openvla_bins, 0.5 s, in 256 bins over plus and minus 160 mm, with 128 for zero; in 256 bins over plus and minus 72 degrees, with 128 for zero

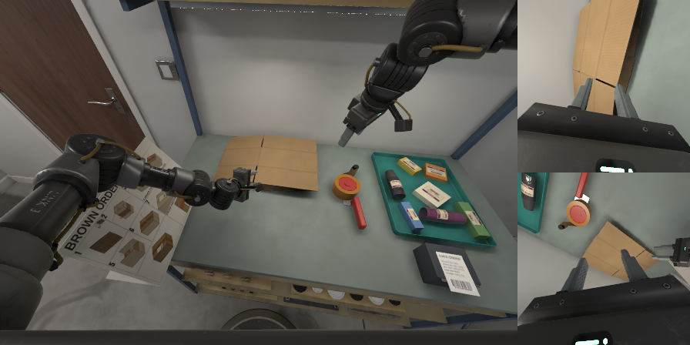R 262 -104 565, -3 46 89, -78 54 -31, 60. L -22 24 782, 41 -19 89, -10 96 25, 41. Base. Head 0 49. Camera 1584, 0 -65 -76

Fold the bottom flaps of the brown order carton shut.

138 159 107 116 138 147 140 184 166 148 142 137 129 94 128 128 128 128 128
